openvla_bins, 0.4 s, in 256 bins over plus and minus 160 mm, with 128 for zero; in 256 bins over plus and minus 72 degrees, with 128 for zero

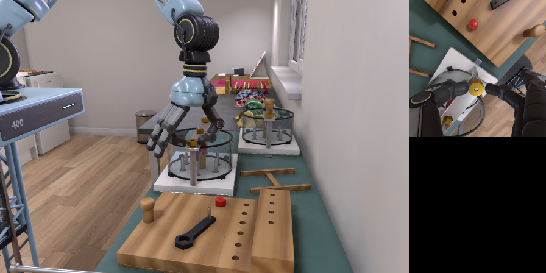R -34 20 843, -5 96 26, -90 7 -43, 32, tips 0 -30 157, 30 100 174, 0 25 159, -30 101 175. Camera 406, -1 -96 -29

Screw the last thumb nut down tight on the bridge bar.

129 128 127 127 63 108 66 128 129 128 128 140 119 128 128 128 128 140 119
